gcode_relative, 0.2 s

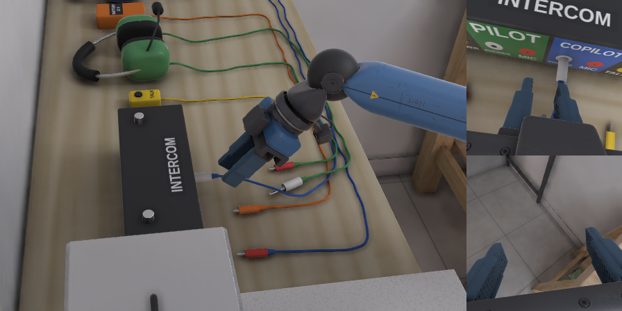R 469 -7 127, 61 43 -67, 76 -54 35, 94. L 285 742 75, 4 64 -77, 100 -7 0, 28. Base. Camera -428 942 772, 71 -20 -67, -23 -97 4

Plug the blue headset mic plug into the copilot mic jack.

T2 G91 G1 X-37.0 Y-20.5 Z-0.5
